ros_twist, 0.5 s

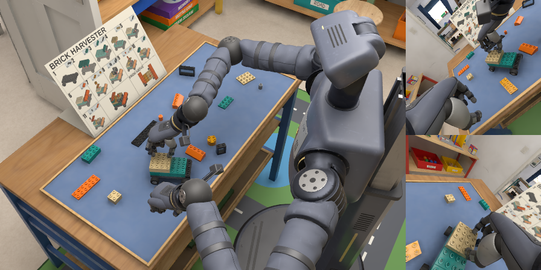R 520 36 834, 0 3 -100, 99 17 1, 20, tips 14 26 124, 14 76 125, 7 45 63, -11 43 57, -22 42 51. L 422 241 881, 0 0 -100, -91 42 0, 9, tips 15 -30 124, 15 -64 126, 7 -44 74, -10 -41 66, -21 -39 59. Base. Camera 191 772 1859, 17 -63 -76, -97 -25 0

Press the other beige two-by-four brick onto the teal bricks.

right_twist: {linear: {x: 0.000, y: 0.001, z: 0.022}, angular: {x: 0.00, y: 0.00, z: 0.00}}
right_gripper: {position: 0.005}
right_thumb: {thumb_x: 0.000, thumb_y: 0.000, thumb_z: 0.000}
right_index: {index_x: 0.000, index_y: 0.000, index_z: 0.000}
right_middle: {middle_x: 0.000, middle_y: 0.000, middle_z: 0.000}
right_ring: {ring_x: 0.000, ring_y: 0.000, ring_z: 0.000}
right_little: {little_x: 0.000, little_y: 0.000, little_z: 0.000}
left_twist: {linear: {x: 0.000, y: 0.000, z: 0.000}, angular: {x: 0.00, y: 0.00, z: 0.00}}
left_gripper: {position: 0.009}
left_thumb: {thumb_x: 0.000, thumb_y: 0.000, thumb_z: 0.000}
left_index: {index_x: 0.000, index_y: 0.000, index_z: 0.000}
left_middle: {middle_x: 0.000, middle_y: 0.000, middle_z: 0.000}
left_ring: {ring_x: 0.000, ring_y: 0.000, ring_z: 0.000}
left_little: {little_x: 0.000, little_y: 0.000, little_z: 0.000}
cmd_vel: {linear: {x: 0.000, y: 0.000}, angular: {z: 0.000}}
